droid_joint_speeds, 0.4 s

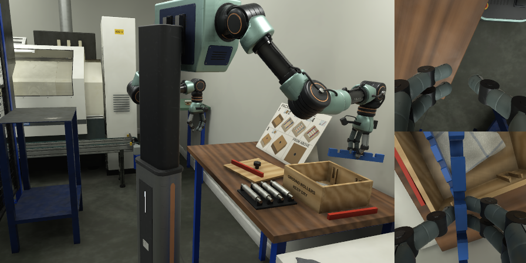R joints 13 40 82 41 -101 -55, 459 -477 185, -5 5 -100, 64 77 0, 5, tips 0 -11 144, 12 11 146, -12 11 146. L joints -22 21 123 20 -100 12, 302 300 137, 0 0 -100, -100 0 0, 18, tips 0 18 145, 12 -17 147, -12 -17 147. Torso joints 936. Base. Camera -681 -963 525, 60 76 -24, 79 -61 3

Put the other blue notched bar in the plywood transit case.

[0.02, -0.01, -0.03, -0.02, 0.00, -0.02, 1.00, 0.000, 0.000, 0.000, 0.000, 0.000, 0.000, 0.000, 0.000, 0.000, 0.02, -0.02, -0.01, -0.02, -0.02, -0.02, 0.86, 0.000, 0.000, 0.000, 0.000, 0.000, 0.000, 0.000, 0.000, 0.000, 0.000, -0.270, -0.067, 0.531]
